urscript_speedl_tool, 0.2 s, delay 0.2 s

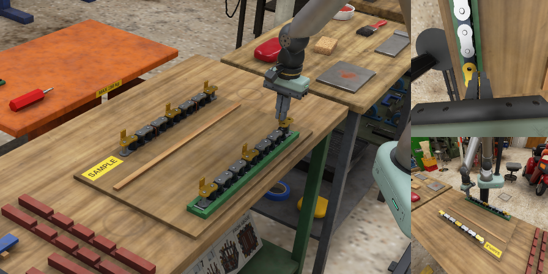R 268 801 1467, 0 100 0, -83 0 56, 3. Camera 887, 4 52 85, 100 -8 0

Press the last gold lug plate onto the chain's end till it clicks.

speedl(in_tool([0.001, -0.002, 0.033, 0.00, 0.00, 0.00]), a=5)
rq_move(254)
